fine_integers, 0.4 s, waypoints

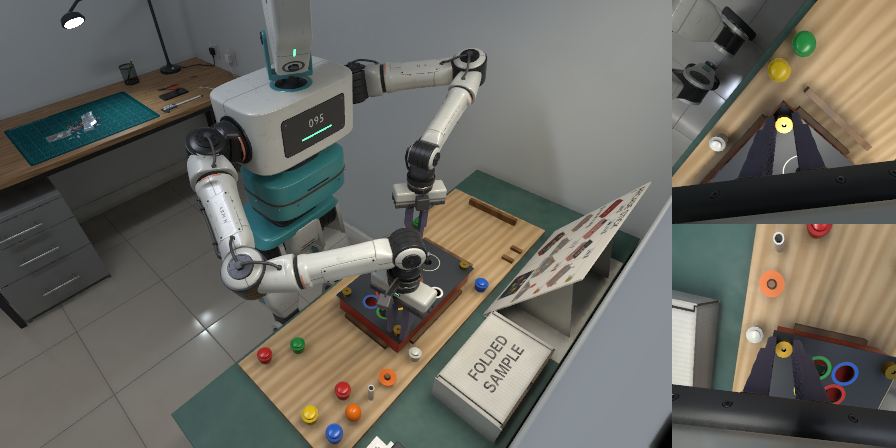R 526 -138 887, 0 0 -100, -100 -6 0, 22. L 367 138 887, 0 0 -100, 65 76 0, 23. Base. Camera 813 -588 1681, -54 51 -67, 72 70 -4
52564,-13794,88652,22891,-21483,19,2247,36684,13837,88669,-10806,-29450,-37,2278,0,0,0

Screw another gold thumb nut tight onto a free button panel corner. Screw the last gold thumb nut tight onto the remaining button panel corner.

52454,-13730,88748,18884,-25084,-105,3747,36774,13862,88762,-15676,-27159,-28,3778,-1,2,5
